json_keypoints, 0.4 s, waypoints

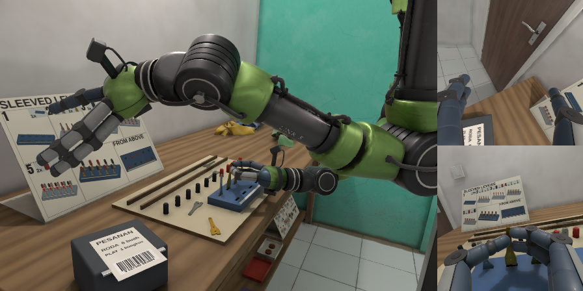R 434 37 87, 100 7 3, 7 -99 -12, 0, tips 0 -9 129, 12 8 130, -12 8 131. L 509 474 261, 65 57 -50, 75 -58 32, 126, tips 0 75 145, 12 -74 147, -12 -74 147. Base. Camera 109 739 364, 44 -86 -27, -88 -47 4
{"right": {"points": [314.4, 28.7, 83.3, 433.4, 46.5, 87.9, 434.7, 26.7, 85.5], "thumb": [0.0, -8.5, 129.0], "index": [11.5, 8.0, 130.3], "middle": [-11.5, 8.0, 130.8]}, "left": {"points": [430.4, 405.8, 320.9, 563.6, 431.4, 284.2, 454.2, 516.0, 237.0], "thumb": [0.0, 75.2, 145.4], "index": [11.5, -74.0, 146.6], "middle": [-11.5, -74.1, 146.5]}, "base": [0.0, 0.0, 0.000]}

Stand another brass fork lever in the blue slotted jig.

{"right": {"points": [315.4, 28.2, 78.3, 434.2, 47.3, 82.0, 435.8, 27.4, 80.9], "thumb": [0.0, -3.3, 125.8], "index": [11.5, 5.2, 128.5], "middle": [-11.5, 3.4, 128.2]}, "left": {"points": [430.5, 406.2, 320.8, 563.6, 431.7, 284.0, 454.2, 516.3, 237.0], "index": [11.5, -74.1, 146.5]}, "base": [0.2, -0.1, 0.000]}
